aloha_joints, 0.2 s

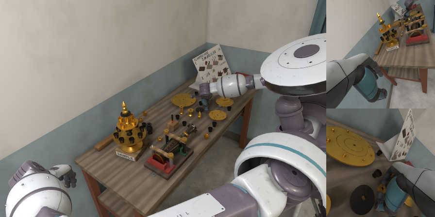R joints 86 63 -80 85 38 -81 89, 741 -600 0, -12 -11 -99, 51 -86 4, 12, tips 25 35 133, 26 80 134, 9 55 87. L joints -42 111 54 84 129 -51 -53, 744 499 203, 0 0 -100, -64 76 0, 43, tips 21 -26 153, 30 -89 155, 5 -90 155. Torso joints 461. Base. Camera 21 683 983, 56 -62 -56, -77 -63 -7
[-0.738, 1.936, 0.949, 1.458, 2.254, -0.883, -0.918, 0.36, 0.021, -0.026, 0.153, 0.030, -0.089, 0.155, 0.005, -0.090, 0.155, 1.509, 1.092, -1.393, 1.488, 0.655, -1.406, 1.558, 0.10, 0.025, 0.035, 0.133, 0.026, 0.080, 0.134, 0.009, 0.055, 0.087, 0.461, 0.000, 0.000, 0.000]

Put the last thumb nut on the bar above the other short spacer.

[-0.738, 1.936, 0.949, 1.458, 2.254, -0.883, -0.918, 0.36, 0.021, -0.025, 0.153, 0.030, -0.089, 0.155, 0.005, -0.089, 0.155, 1.509, 1.091, -1.393, 1.487, 0.656, -1.405, 1.556, 0.00, 0.024, 0.039, 0.132, 0.027, 0.075, 0.133, 0.009, 0.054, 0.083, 0.461, 0.000, 0.000, 0.000]
